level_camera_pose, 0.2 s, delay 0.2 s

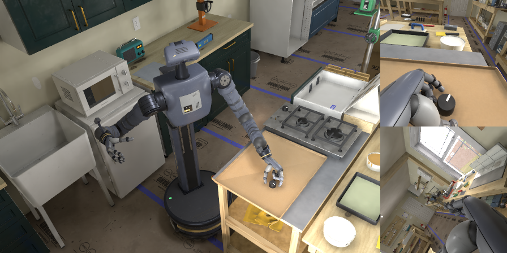R -412 1010 1113, 96 -7 -26, -26 1 -97, 96, tips 15 -12 123, 21 106 124, 4 106 125, -13 107 122, -28 104 102. L 288 1386 1150, -25 77 -59, -93 0 38, 38, tips 15 -10 124, 15 -84 126, 7 -44 75, -10 -40 66, -22 -39 59. Base. Camera 2269, -7 63 77, 99 11 0
R397752528596493474474501403096t500500500i500500500m500500500r500500500l500500500 L572846537475577441407500538038t500500500i500500500m500500500r500500500l500500500 B500500500

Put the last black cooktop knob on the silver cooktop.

L572846538475577441407500538028t500493500i500509500m500500499l501500499
